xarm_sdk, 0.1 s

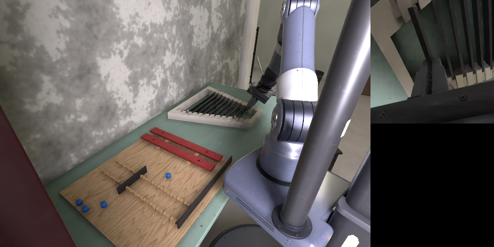R 459 -331 85, 42 9 -90, 86 29 42, 5. Base. Camera -171 535 615, 70 -49 -53, -59 -81 -3
arm.set_servo_cartesian([458.8, -330.6, 84.7, 154.9, 2.3, 107.7])
arm.set_gripper_position(36)
base.move(0.0, 0.0, 0.0)

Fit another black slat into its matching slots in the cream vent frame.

arm.set_servo_cartesian([463.0, -329.0, 75.0, 154.9, 2.5, 107.6])
arm.set_gripper_position(0)
